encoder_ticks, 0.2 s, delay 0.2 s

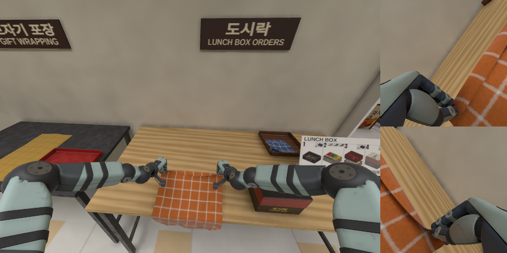R joints 106 26 42 97 13 36 -43, 622 -117 93, 32 7 -94, 92 19 33, 0, tips 13 35 105, 20 42 105, 3 40 106, -10 38 102. L joints 104 39 44 97 7 29 -58, 619 174 92, 31 -9 -95, -92 24 -32, 0, tips 13 -27 104, 17 -39 104, 5 -38 106, -11 -38 102. Torso joints 743. Base. Camera 144 7 696, 83 5 -56, 7 -100 0
3252,2349,2522,3149,2191,2457,1558,0,13,35,105,20,42,105,3,40,106,-10,38,102,3230,2493,2547,3157,2122,2373,1383,0,13,-27,104,17,-39,104,5,-38,106,-11,-38,102,743,0,0,2048

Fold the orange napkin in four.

3128,2261,2485,2864,1993,2405,1488,0,14,52,99,17,32,101,4,34,103,-10,38,102,3087,2387,2557,2860,1930,2297,1337,0,14,-42,99,17,-32,102,4,-33,103,-11,-38,102,744,0,0,2048
